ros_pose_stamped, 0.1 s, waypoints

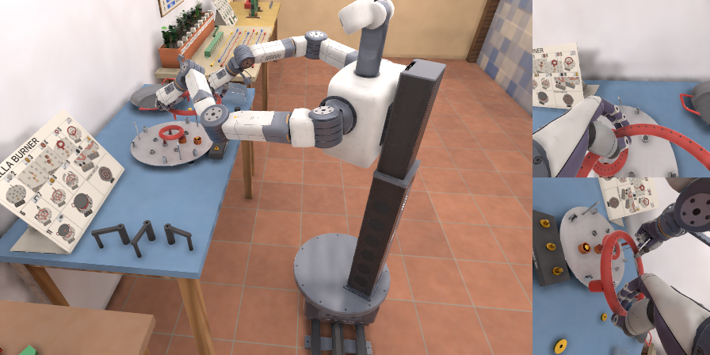R 688 2 166, 38 -23 -89, 52 86 0, 15, tips 15 31 124, 24 61 126, 6 61 125, -10 43 56, -22 42 51. L 801 190 165, 38 -23 -89, -51 -86 0, 13, tips 15 -32 124, 24 -59 125, 7 -59 125, -10 -43 56, -22 -42 51. Base. Camera -275 1015 819, 45 -64 -63, -82 -57 -1
right_pose: {position: {x: 0.6879, y: 0.0020, z: 0.1657}, orientation: {x: 0.261, y: 0.938, z: -0.063, w: 0.221}}
right_gripper: {position: 0.0147}
right_thumb: {thumb_x: 0.0148, thumb_y: 0.0312, thumb_z: 0.1243}
right_index: {index_x: 0.0236, index_y: 0.0606, index_z: 0.1256}
right_middle: {middle_x: 0.0061, middle_y: 0.0613, middle_z: 0.1250}
right_ring: {ring_x: -0.0098, ring_y: 0.0431, ring_z: 0.0562}
right_little: {little_x: -0.0217, little_y: 0.0415, little_z: 0.0513}
left_pose: {position: {x: 0.8012, y: 0.1901, z: 0.1651}, orientation: {x: 0.938, y: -0.260, z: 0.222, w: 0.062}}
left_gripper: {position: 0.0129}
left_thumb: {thumb_x: 0.0153, thumb_y: -0.0316, thumb_z: 0.1243}
left_index: {index_x: 0.0239, index_y: -0.0595, index_z: 0.1253}
left_middle: {middle_x: 0.0070, middle_y: -0.0594, middle_z: 0.1248}
left_ring: {ring_x: -0.0104, ring_y: -0.0429, ring_z: 0.0557}
left_little: {little_x: -0.0219, little_y: -0.0417, little_z: 0.0508}
base: {forward: 0.0000, left: 0.0000, turn_left: 0.000}

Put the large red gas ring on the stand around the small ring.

right_pose: {position: {x: 0.6947, y: 0.0583, z: 0.1631}, orientation: {x: 0.257, y: 0.942, z: -0.058, w: 0.209}}
right_gripper: {position: 0.0009}
right_thumb: {thumb_x: 0.0180, thumb_y: 0.0584, thumb_z: 0.1135}
right_index: {index_x: 0.0213, index_y: 0.0468, index_z: 0.1199}
right_middle: {middle_x: 0.0051, middle_y: 0.0489, middle_z: 0.1194}
right_ring: {ring_x: -0.0099, ring_y: 0.0433, ring_z: 0.0561}
right_little: {little_x: -0.0211, little_y: 0.0406, little_z: 0.0521}
left_pose: {position: {x: 0.8074, y: 0.2466, z: 0.1632}, orientation: {x: 0.942, y: -0.255, z: 0.210, w: 0.056}}
left_gripper: {position: 0.0000}
left_thumb: {thumb_x: 0.0194, thumb_y: -0.0606, thumb_z: 0.1123}
left_index: {index_x: 0.0209, index_y: -0.0444, index_z: 0.1193}
left_middle: {middle_x: 0.0054, middle_y: -0.0470, middle_z: 0.1184}
left_ring: {ring_x: -0.0101, ring_y: -0.0424, ring_z: 0.0558}
left_little: {little_x: -0.0213, little_y: -0.0412, little_z: 0.0513}
